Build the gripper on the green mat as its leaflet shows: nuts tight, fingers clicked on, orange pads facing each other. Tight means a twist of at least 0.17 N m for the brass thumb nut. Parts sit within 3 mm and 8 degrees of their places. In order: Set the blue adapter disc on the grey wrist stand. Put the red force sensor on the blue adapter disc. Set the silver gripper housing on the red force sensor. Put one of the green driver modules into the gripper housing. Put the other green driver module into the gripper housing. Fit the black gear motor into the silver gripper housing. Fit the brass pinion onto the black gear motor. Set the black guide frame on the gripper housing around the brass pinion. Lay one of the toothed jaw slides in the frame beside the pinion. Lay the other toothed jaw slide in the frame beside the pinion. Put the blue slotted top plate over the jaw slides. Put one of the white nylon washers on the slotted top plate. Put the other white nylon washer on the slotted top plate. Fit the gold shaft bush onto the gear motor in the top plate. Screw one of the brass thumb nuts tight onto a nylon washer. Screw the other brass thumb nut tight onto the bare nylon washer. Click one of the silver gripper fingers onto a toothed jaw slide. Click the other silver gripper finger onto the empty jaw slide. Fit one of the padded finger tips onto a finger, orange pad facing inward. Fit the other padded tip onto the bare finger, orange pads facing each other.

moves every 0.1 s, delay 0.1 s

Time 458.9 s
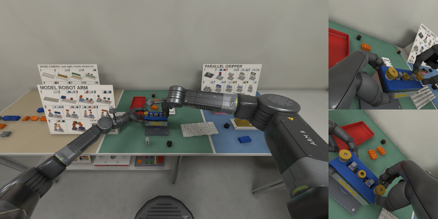C545 R503621363501600500473500596020t515526625i524561626m507561626r490540566l478539559e583566311 L474630363594534500500500400053t515487624i524419625m506419625r490457556l478458551e394608269 E500545

R500499498500534500500t500507499i499495499m500498499l501500500
R499499498500550500500t501513497i498492498m499497498r500500497l501500498e461505510
R499499498500555500500t503518495i498491497m499494496
R500499499500556500500t505517495m499492496l501500497
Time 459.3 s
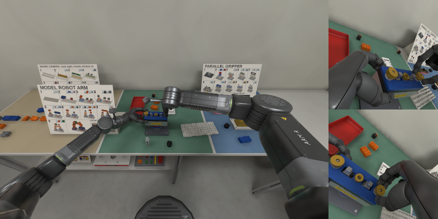C545 R502621363500600500506501600018t512528625i524560626m507560626r490540565l479539559e577568313 L474630363594534500500500400053t515487624i524419625m506419625r490457556l478458551e394608269 E500545

R501499499500556499500r500500497e447507505
R501498498501543499500t507516496l501500498
R500498498501523499500t508516496r500500497l500500498
Lt501485498
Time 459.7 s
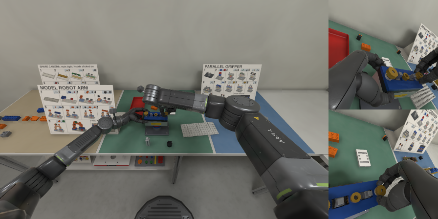C545 R503622363500600500570500572016t510529624i524559626m506561625r490540562l479539556e559570315 L474631363594534500500500400053t515487624i524419625m506419625r490457556l478458551e394608269 E500545

Rt510516496m500491496r500501497l500500498
hold
Ri498492497r500501497l500501498
Rt510515496
